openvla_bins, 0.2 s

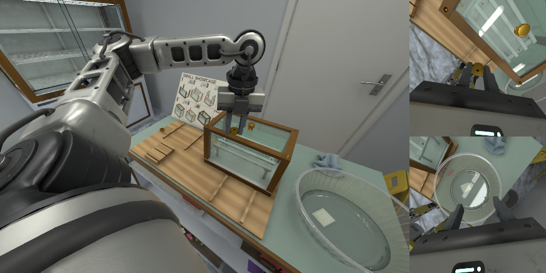R 481 97 268, -6 55 83, 98 -13 16, 67. L 88 -20 420, 0 78 62, 100 6 -7, 26. Base. Head 47 39. Camera 514, 0 -78 -63

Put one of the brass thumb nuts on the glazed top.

128 128 128 128 128 128 156 161 134 116 128 128 128 1 128 128 128 128 128
